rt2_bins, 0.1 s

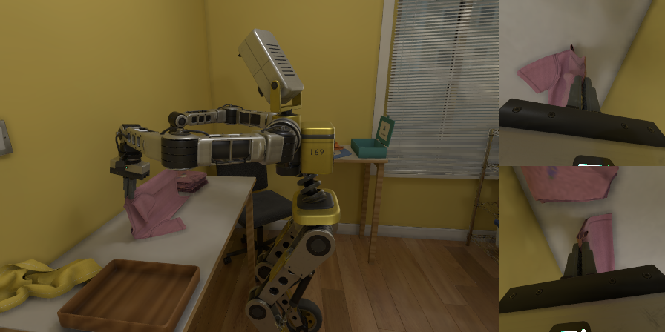R 543 -89 959, 20 0 -98, -98 -1 -20, 4. L 544 252 960, 20 0 -98, 98 0 20, 4. Base. Camera -11 1026 1302, 18 -94 -29, -98 -18 -4

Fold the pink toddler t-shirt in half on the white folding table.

0 125 128 126 128 126 128 255 125 128 126 129 126 128 250 128 128 128
